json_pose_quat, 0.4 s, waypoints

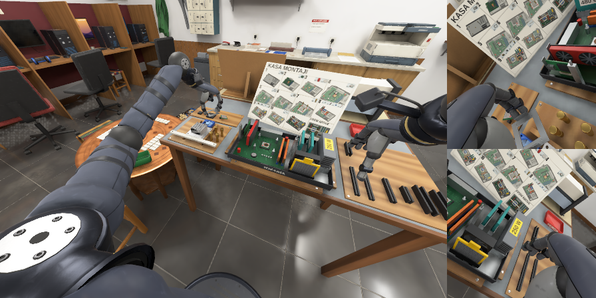R 499 -151 996, 0 0 -100, 100 0 0, 96, tips 15 -12 123, 21 106 124, 4 106 125, -13 107 122, -28 104 102. L 654 353 935, 0 0 -100, -86 52 0, 47, tips 15 -15 124, 23 -78 125, 7 -78 126, -10 -42 56, -22 -41 51. Base. Camera 125 37 1263, 66 32 -68, 44 -90 0
{"right": {"position": [0.499, -0.151, 0.996], "rotation": [0.000, -0.707, -0.707, 0.000], "gripper": 0.096, "thumb": [0.015, -0.012, 0.123], "index": [0.021, 0.106, 0.124], "middle": [0.004, 0.106, 0.125], "ring": [-0.013, 0.107, 0.122], "little": [-0.028, 0.104, 0.102]}, "left": {"position": [0.654, 0.353, 0.935], "rotation": [0.001, 0.492, -0.870, 0.002], "gripper": 0.047, "thumb": [0.015, -0.015, 0.124], "index": [0.023, -0.078, 0.125], "middle": [0.007, -0.078, 0.126], "ring": [-0.010, -0.042, 0.056], "little": [-0.022, -0.041, 0.051]}, "base": [0.000, 0.000, 0.000]}

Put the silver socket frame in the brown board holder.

{"left": {"position": [0.652, 0.481, 0.873], "rotation": [0.000, 0.687, -0.727, -0.002], "gripper": 0.032, "thumb": [0.016, -0.027, 0.123], "index": [0.023, -0.071, 0.125], "middle": [0.006, -0.072, 0.124], "ring": [-0.011, -0.042, 0.057], "little": [-0.021, -0.041, 0.051]}}
